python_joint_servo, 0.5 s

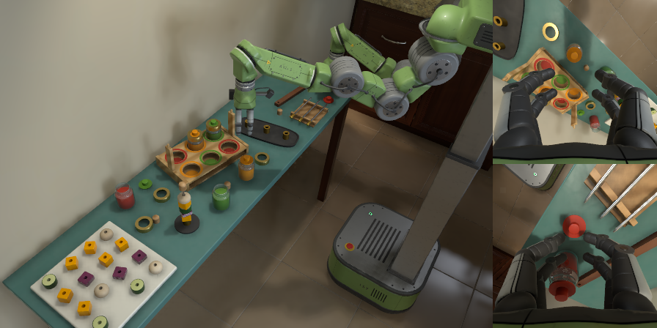R joints -11 4 28 84 111 158 81, 500 -116 68, 1 0 -100, 74 67 0, 27, tips 18 -21 147, 18 21 147, -18 21 147, -18 -22 146. L joints 36 33 72 4 53 -139 -36, 525 519 252, 0 0 -100, -59 81 0, 59, tips 18 37 146, 18 -38 146, -18 -37 146, -18 37 146. Torso joints 757. Base. Camera -83 1407 1131, 39 -59 -70, -82 -58 3
right.servo_j([-0.194, 0.076, 0.497, 1.468, 1.942, 2.750, 1.408])
right.gripper.move(0.027)
right.move_thumb(0.018, -0.021, 0.147)
right.move_index(0.018, 0.021, 0.147)
right.move_middle(-0.018, 0.021, 0.147)
right.move_ring(-0.018, -0.022, 0.146)
left.servo_j([0.627, 0.574, 1.263, 0.062, 0.931, -2.428, -0.633])
left.gripper.move(0.059)
left.move_thumb(0.018, 0.037, 0.146)
left.move_index(0.018, -0.038, 0.146)
left.move_middle(-0.018, -0.037, 0.146)
left.move_ring(-0.018, 0.037, 0.146)
torso.move(0.757)
base.move(0.000, 0.000, 0.000)

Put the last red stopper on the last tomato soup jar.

right.servo_j([-0.198, 0.137, 0.311, 1.505, 2.109, 2.549, 1.582])
right.gripper.move(0.026)
right.move_thumb(0.018, -0.021, 0.146)
right.move_index(0.018, 0.021, 0.146)
right.move_ring(-0.018, -0.021, 0.147)
left.servo_j([0.627, 0.573, 1.264, 0.062, 0.931, -2.428, -0.633])
left.move_thumb(0.018, 0.038, 0.146)
